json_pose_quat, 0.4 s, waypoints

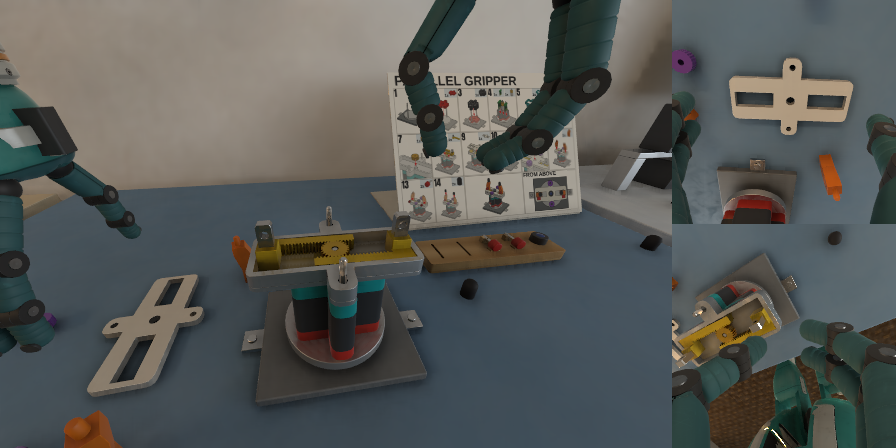R 364 -141 211, 0 10 -99, -45 -89 -9, 24, tips 0 -21 145, 12 20 147, -12 20 147. L 407 189 101, -1 -3 -100, 100 1 -1, 126, tips 0 72 146, 12 -72 147, -12 -72 147. Base. Head -9 30. Camera 197 -15 249, 85 -14 -51, -16 -99 0
{"right": {"position": [0.364, -0.141, 0.211], "rotation": [0.051, -0.972, 0.231, 0.011], "gripper": 0.024, "thumb": [0.000, -0.021, 0.145], "index": [0.012, 0.020, 0.147], "middle": [-0.012, 0.020, 0.147]}, "left": {"position": [0.407, 0.189, 0.101], "rotation": [0.010, 0.702, 0.712, -0.014], "gripper": 0.126, "thumb": [0.000, 0.072, 0.146], "index": [0.012, -0.072, 0.147], "middle": [-0.012, -0.072, 0.147]}, "base": [0.000, 0.000, 0.000], "head": [-0.162, 0.532]}

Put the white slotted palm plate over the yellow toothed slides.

{"right": {"position": [0.359, -0.169, 0.218], "rotation": [0.075, -0.930, 0.358, 0.027], "thumb": [0.000, -0.022, 0.145], "index": [0.012, 0.020, 0.146], "middle": [-0.012, 0.019, 0.146]}, "left": {"position": [0.415, 0.182, 0.087], "rotation": [-0.001, 0.698, 0.717, 0.001], "thumb": [0.000, 0.076, 0.145], "index": [0.012, -0.074, 0.146], "middle": [-0.012, -0.073, 0.146]}, "head": [-0.160, 0.532]}
